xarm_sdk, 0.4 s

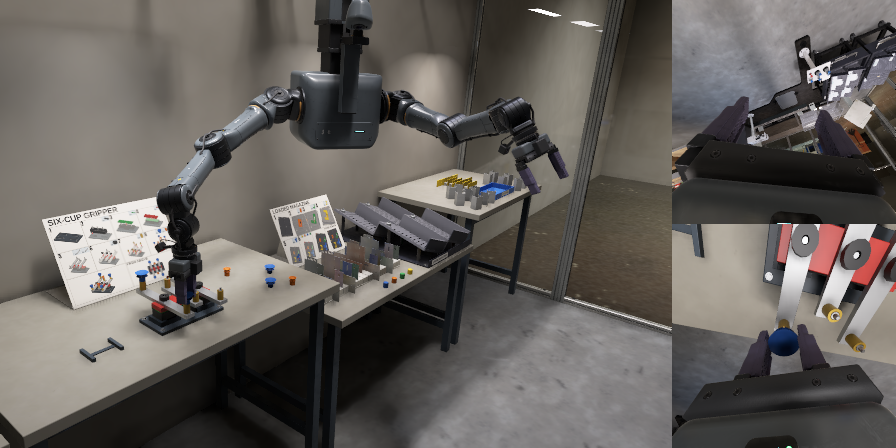R 472 -620 979, 0 0 -100, -80 60 0, 38. L 807 307 1357, 43 37 -83, -9 93 36, 94. Base. Camera 1877 -743 1658, -88 36 -31, 36 93 5
right.set_servo_cartesian([472.3, -620.3, 978.8, 179.9, -0.4, -126.5])
right.set_gripper_position(346)
left.set_servo_cartesian([807.5, 307.3, 1357.4, 156.2, 25.5, 174.7])
left.set_gripper_position(850)
base.move(0.0, 0.0, 0.0)

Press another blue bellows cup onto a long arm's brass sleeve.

right.set_servo_cartesian([472.3, -620.3, 981.8, 180.2, -0.5, -126.5])
right.set_gripper_position(242)
left.set_servo_cartesian([807.0, 307.4, 1357.3, 156.2, 25.5, 174.7])
base.move(-0.1, -0.1, 0.0)
